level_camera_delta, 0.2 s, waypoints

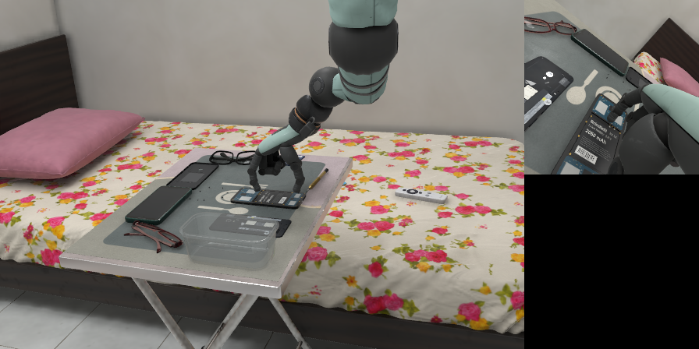R 1 492 1132, 1 100 0, -93 1 37, 46, tips 15 5 122, 24 88 124, 5 44 75, -11 40 66, -27 38 60. Base. Camera 521, -2 38 93, 100 6 0

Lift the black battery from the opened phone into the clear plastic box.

R500502500500500500499t500500500i500500500m500500499r500500500l500500500
